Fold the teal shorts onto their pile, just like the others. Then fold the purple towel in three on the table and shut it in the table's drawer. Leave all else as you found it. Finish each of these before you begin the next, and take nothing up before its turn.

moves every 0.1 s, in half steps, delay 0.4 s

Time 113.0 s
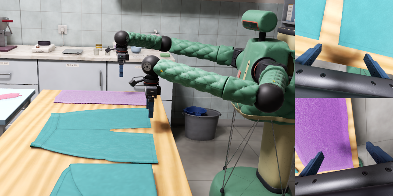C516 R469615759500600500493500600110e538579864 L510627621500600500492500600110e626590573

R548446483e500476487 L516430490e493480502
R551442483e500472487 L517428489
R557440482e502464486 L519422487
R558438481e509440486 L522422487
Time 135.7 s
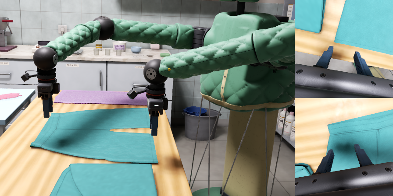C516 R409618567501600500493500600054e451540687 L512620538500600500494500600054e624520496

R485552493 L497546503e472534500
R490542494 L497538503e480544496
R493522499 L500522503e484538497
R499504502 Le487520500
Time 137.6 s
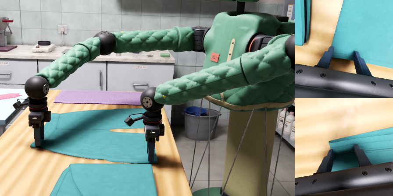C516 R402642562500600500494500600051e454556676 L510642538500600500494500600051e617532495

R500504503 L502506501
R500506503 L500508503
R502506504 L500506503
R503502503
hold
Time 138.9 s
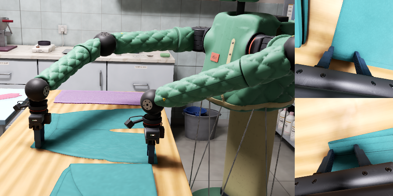C516 R402644562500600500494500600051e454558675 L510644538500600500494500600051e616534495

hold
R502502504500500500495 L502502504498502499495
R502502507500500500490 L502502507498502499490
R501502508 L501502508500500500500
R499502510500500500490 L502502507499500502494
R501502508500500500494 L502502507
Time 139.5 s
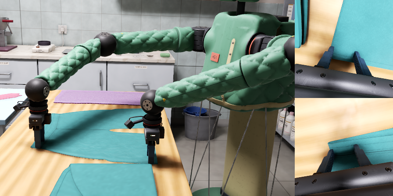C516 R402644562500600500494500600051e454558675 L510645538500600500494500600051e616534495

R499502510500500500490 L502502507500500500495
R499502510 L502502510
R499502510500500500494 L502502507498500499495
R499502510 L501502508
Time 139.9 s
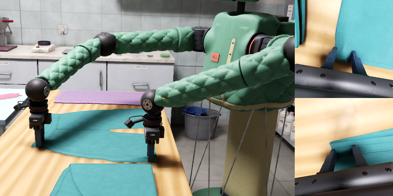C516 R402645563500600500494500600041e454558676 L510645539500600500495500600035e616534495

R499502510500502500495 L502502510500500500494
R498502512
R499502510500500500494 L504502508501500498495
R499502510 L502502510
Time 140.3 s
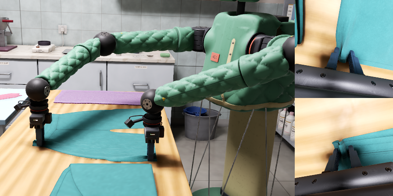C516 R403644564500600500494500600025e454558677 L510645540500600500495500600025e615534495

R499502510500500500493 L502502510498500499493
R500502516502500501493 L503502513498500499493
R499502517 L501502514500500500495
R498502514 L503502513500500500495
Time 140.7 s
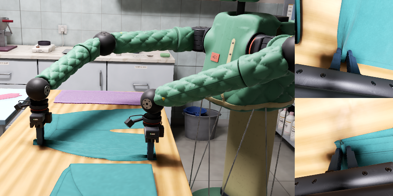C516 R402644565500600500494500600015e453558678 L510645541500600501495499600015e615534495

hold
hold
hold
L503502503501500498490
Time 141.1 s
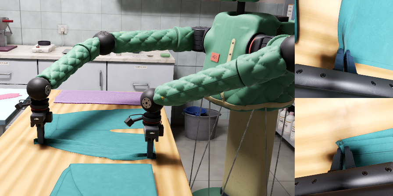C516 R402644567500600500494500600007e452557680 L510645543499600500495500600005e614534495

hold
hold
R500496506498500499500e508508481 L505488504498500499500
R499488507497500500500 L503474505496500499500
R499480507497500500500 L502464507496500499500
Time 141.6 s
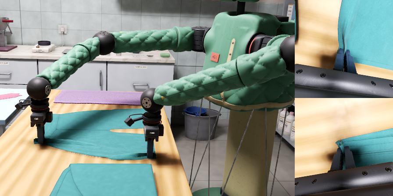C516 R402644567500600500494500600007e452557681 L510645543500600500495500600004e614534495

R499476507496502499500 L502458507496500499500e485480508
R499472507494502500500 L501454508496500499500
R501470508494500500500 L501450511493500499500
R499470510494500500500 L503450515
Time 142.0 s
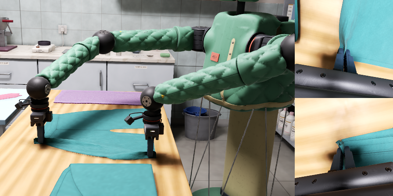C516 R402644567500600499494501600007e452556681 L510642543500600499495501600004e614533496

R498470512494500500500 L500446518494500500500
R500470513494500500500 L499444523493500499500
R500468516494500500500 L501444527494500498500e474470515
R499468520493500499500 L501444530494500498500
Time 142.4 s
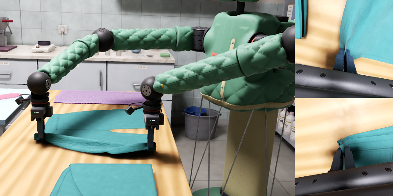C516 R402639568501600496495504600007e451554685 L510633545500600496494504600004e614527497

R499466520493500499500e497496513 L500440534493500499500e479488509
R499466523493500499500 L499440541493500499500e470470517
R501464524493500499500 L500442544493500499500e464458524
R500466531493500499500 L499442551491500498500e461460525
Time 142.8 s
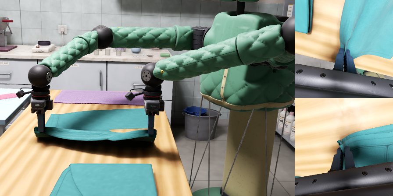C516 R402633570500600492495508599007e449551691 L510622549500600491494509599004e613520498

R499468533492500501500 L499444557491500498500e457466526
R497468534492500501500 L498444561493500499500
R500470537493500499500 L498450564493500499500
R501472540493500499500 L497452568492500501500
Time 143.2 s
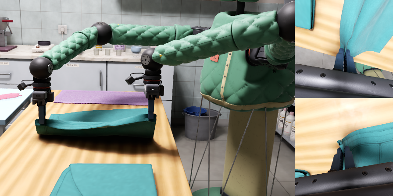C516 R402626574501599486495514599007e447547699 L509610557500599486494514599004e610512502

R499472541490500499500 L498454574490500499500e440462541
R499476541490500499500 L498460580491500498500e436464545
R498478546493500499500 L499464582491500498500e433468548
R500480547493500499500 L499470585493500499500e432472553
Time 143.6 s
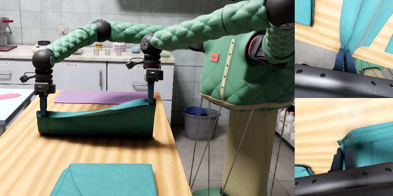C516 R402620582501598481495519598007e445545711 L509599569501598481494519598004e603503508

R501480548492500501500 L498472587492500501500e428472557
R501486548492500501500 L499480585493500499500e429478560
R500488547491500498500 L501486589493500499500
R501492545491500498500 L500494587490500499500
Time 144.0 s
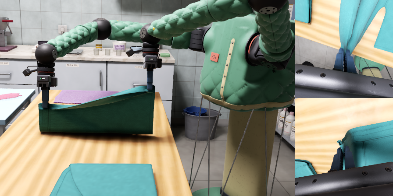C516 R401615591502597474495526596007e445544723 L508590586502597474495526596004e591493517

R501494548492500501500e502514541 L499498588490500499500
R501498548492500501500e503512539 L498502587493500499500
R501500545493500499500 L500508587493500499500
R502504544493500499500 L501516582493500499500
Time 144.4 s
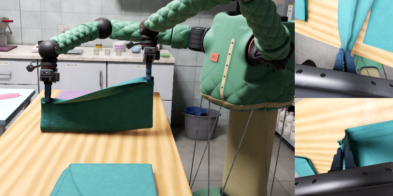C516 R401613601502595468495532595007e445545737 L507586606502595468495532595004e577486531

R501506543492500501500 L500520578492500501500e430506580
R501510543492500501500 L499526575492500501500e432510581
R501512540493500499500 L502530575493502499500e433518580
R502514535491500498500 L502536569493502499500e436524577
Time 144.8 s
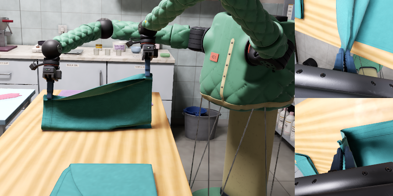C516 R400613612502592462495538592007e446546750 L506587625503592462495538592004e562482547

R503516534490500499500 L501540564493500499500e438528576
R501518533492500501500 L501542558493500499500
R501520530494500500500 L502544554493500499500
R502522525493500499500 L501546548492500501500
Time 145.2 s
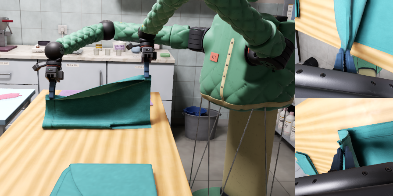C516 R400616621502590457495544590007e448549761 L505593642503590456495544590004e548483565

R501522524493500499500 L502548544493500502500
R502520520494500500500 L501548540494500500500
R503522518494500500500 L503550534493500499500
R503524515493500499500 L504550529493500499500
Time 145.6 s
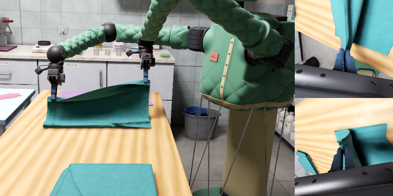C516 R400620628503587451495549587007e451553769 L504603655503587451495549587004e537487581

R503524513493500499500 L502548525494500500500e465560533
R502522510494502500500 L502548520494500500500e463582510
R502520507494502500500e502516501 L503546515496500499500e464594499
R503522505494500500500e501516498 L504544514496500499500e469590497
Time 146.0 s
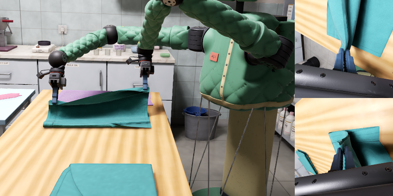C516 R399626633503585447495553584007e453557775 L504614664503584446495554584004e528495594

R502520504494500500500 L502542510494500500500e475568511
R502516504494500500500 L502538507494500500500e480552520
R502514504 L505536507e482560509
R503514503497500500500 L505532504497500500500e484572491
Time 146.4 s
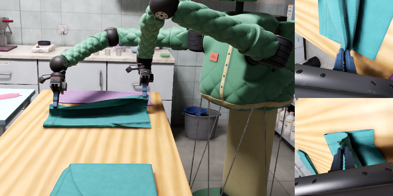C516 R399632636503582443496557582007e454560778 L504625669504582443495557582004e521509598

R504514498497500500500 L503528500496500499500e487560497
R501506498497500500500 L501516498
R501498498
hold
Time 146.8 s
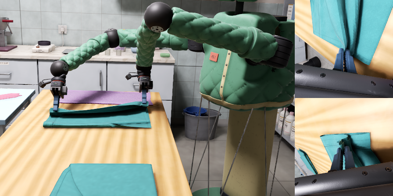C516 R399636637503580440495560580007e455562779 L504635671504580440495560580004e517521600

hold
hold
hold
R503498497
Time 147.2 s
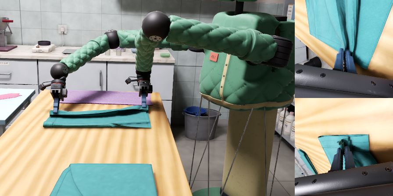C516 R399639637504579438495562579007e455564779 L503639671504579439496562579004e516528599

R504498495
hold
hold
hold
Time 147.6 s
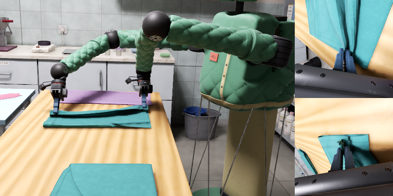C516 R399639637504579438495562579007e455564779 L503639671504579439496562579004e516528599

R502490494503500500500 L505486488502500501500
R502484486506500500500 L505476475504500501500
R504480480507502501500 L504470467507500501500
R502480479509502502500 L505466463510500501500
R502478479509500502500 L505462460510500501500
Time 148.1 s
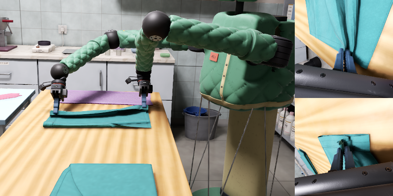C516 R399639636504579438495562579007e455564779 L503639671504579439496562579004e516528599

R504476477510500501500 L504458459508500499500
R504476477512500502500 L505456457510500501500
R503476474512500502500 L506454453512500502500
R503472471512500502500 L506452450510500501500
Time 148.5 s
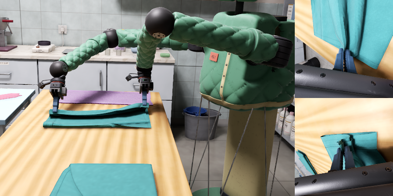C516 R400637633504581442496558581007e453562775 L504634666503581442495558581004e519523589

R503472471513500500500 L505450447510500501500
R503472471513500500500 L505448447513500500500e547478425
R502470470513500500500 L505448444513500500500
R504472470514500502500 L507448445513500500500
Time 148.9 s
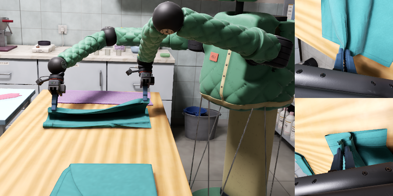C516 R400632628503586449495551586007e451558768 L504624655503586450495550586004e526518574

R504470470514500502500e488478440 L505446444513500500500
R503470469514500502500e489476438 L505446444513500500500
R502470470513500500500 L507448445513500500500
R503472471512500502500 L505448447513500500500
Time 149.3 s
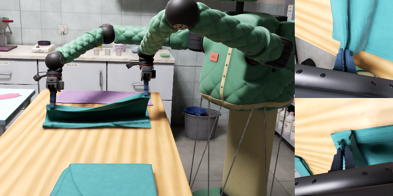C516 R400627621503591458495542590007e448554759 L505614643502591458495542590004e537511557

R505474473512500502500 L506450450513498500500
R503474474513500500500 L506450450513498500500e560498441
R502474473513500500500 L506454450512500502500
R503474474512500502500 L505456454510500501500
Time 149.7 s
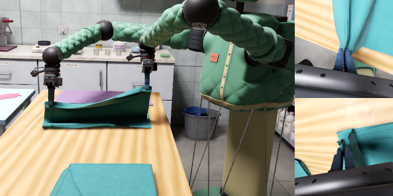C516 R400621615502594467495533594007e446548749 L506603631502594467495533594004e551508540

R504478477512502502500 L505458457510500501500
R502478479509502502500 L505460460510500501500
R504480480509500502500 L505464463508500499500
R504482483507500501500 L504468470507500501500
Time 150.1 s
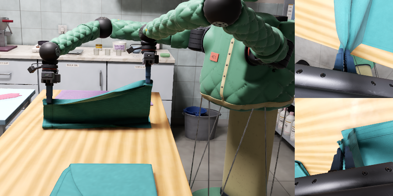C516 R400616609502597476494524597007e445543739 L506593620501597476495524597004e566506528

R502484486507500501500 L503472474507500501500
R501488496 L503482487
L504492498
R500498506 L503496505
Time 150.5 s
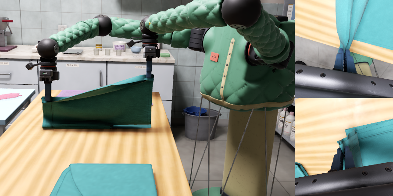C516 R400612604501599483495517598007e445540731 L507585611501599483495517598004e577507519

R502498507 L504498508
R502500507 L504506511
R502504507 L503512515e482512506
R502508510502500501500 L502518520503500500500e479512509
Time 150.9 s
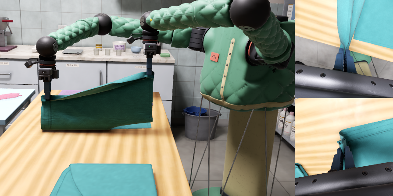C516 R400610602501599486495514599007e445538728 L507581608501599486495514599004e581507516

R501510514 L502520525e475518508
R501510514503500500500 L504522527e472522508
R501510514 L502524528503500500500e471524510
R503510515502500501500 L503528531
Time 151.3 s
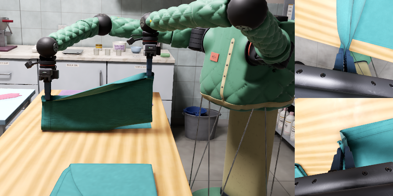C516 R400611604501599486495514599007e445539729 L507583610501599486494514599004e579507517

R501512517502500501500e500506494 L501530533503500500500
R501512517503500500500e499510492 L501530533
R501512517e498514490 L503532534504500501500
R503516518504500501500 L503534537
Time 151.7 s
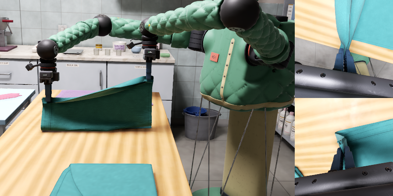C516 R400614607501599488495512599007e445540731 L507588616501599487495513599004e574509520

R502514520 L502534538
R502516520 L501534540503500500500
R500516521502500501500 L502536541504500501500
R503516521503500500500 L501536540504500501500
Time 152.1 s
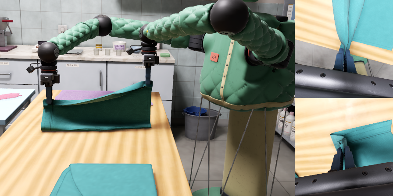C516 R400618611501599489495511599007e445540734 L506596623501599489494511599004e567513523

R503516521503500500500 L502536538
R502516520504500501500 L503538539503500500500e465530523
R502516520 L502538541504500501500
R502516520503500500500 L501536540
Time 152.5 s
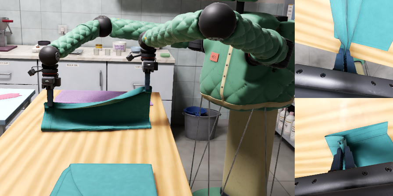C516 R400622615500600491494509599007e445542736 L506604632501600491494509599004e559518528

R502516523503500500500 L501536540504500501500
R502516523 L499536541
R500516521502500501500 L502536541503500500500
R502516520504500501500e497510487 L503536539503500500500
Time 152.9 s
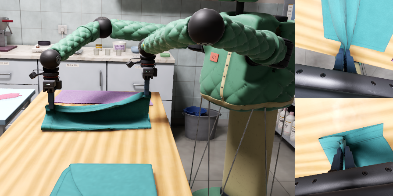C516 R400626619500600493494507600007e445544739 L506613640501600493494507600004e552523533

R503514518e497508487 L502534538504500501500
R501512517 L502534535
R500514518502500501500 L501532533
R502514520504500501500 L503530534503500500500
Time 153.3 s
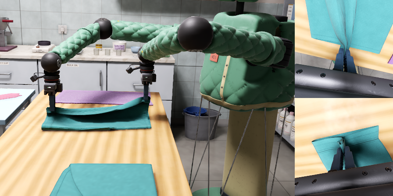C516 R399631624500600495494505600007e445546742 L505622649501600495494505600004e545529539

R501512517 L503528534
R503512515 L501528533504500501500e481530523
R503510515502500501500 L501526530
R501510514 L501524527
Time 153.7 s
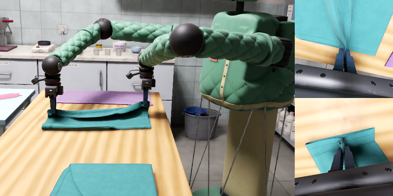C516 R399635628500600497494503600007e445546744 L505630657500600496494504600004e539535545

R501508511503500500500 L503520524503502500500
R501508511 L505520522
R501506508 L503516518503500500500
R502502507 L504508511
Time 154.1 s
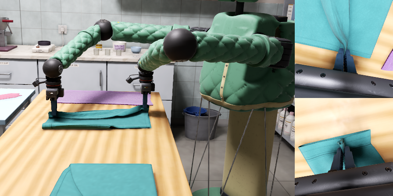C516 R399639632500600498494502600007e446548746 L504636664500600498494502600004e534540550

hold
L504498501
R501496498
hold
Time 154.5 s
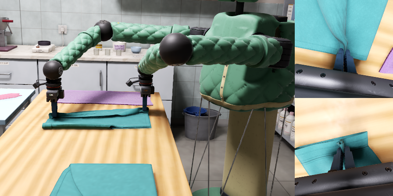C516 R399641635501600500494500600007e446549747 L504641669500600499495501600004e531544554

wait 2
R500496503e497504485 L503500503500500500510
R502498504502500501509 L503500505500500500512
R500498506 L505502507
R502500507500500500517 L505502507501500498514
R502500507 L500500506
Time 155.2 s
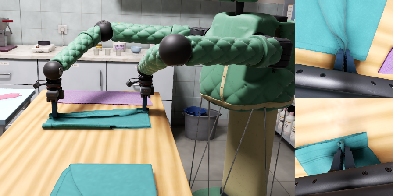C516 R399641635501600500494500600007e446549747 L504642669500600500494500600004e531545554

R503498505 L500500506
R502496510 L502498510
R501496514 L503498515
R502496520 L502498520
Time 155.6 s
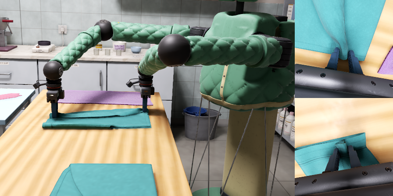C516 R399642636500600500494500600024e446548748 L504642671500600500495500600024e530545556

R502496523 L502498523
R502496525 L501498527
R501496527 L500498528
R500496528 L501496530
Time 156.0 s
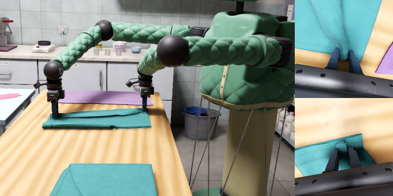C516 R398642639500600500494500600024e446548750 L504643673500600500494500600024e529546558

R501496530e502502510 L503496531
R501498530 L501498530e487504525
R501498527 L501498530e487504528
R502496525 L501498527e488510527
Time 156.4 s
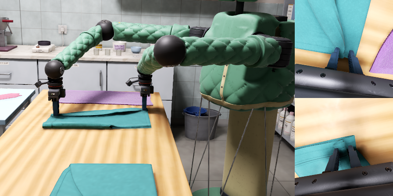C516 R398642644500600500494500600024e447549755 L503643679500600500494500600024e526547562

R502498525 L502498525
R500496518 L500494521
R503494515502500501505 L501494517502500501505
R511478515 L500480503
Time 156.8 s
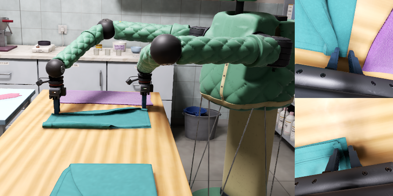C516 R398642650500600500494500600024e448547760 L503643685500600500495500600024e523546569

R518460515500500500511 L496462489500500500511
R527446518e506488518 L494446482
R531438519500502500505e509478523 L493438481500500500505
R533430520 L491430479
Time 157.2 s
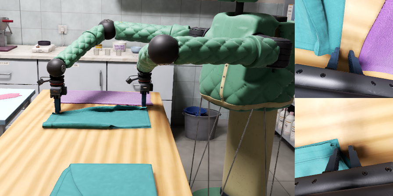C516 R398642655500600500494500600024e449548764 L503642690500600500494500600024e522547572

R536428522500500500505 L488428477500500500505
R536426522 L487424476
R538422524501500498505 L488422474500500500505e517464480
R538420524 L488420474e518460479
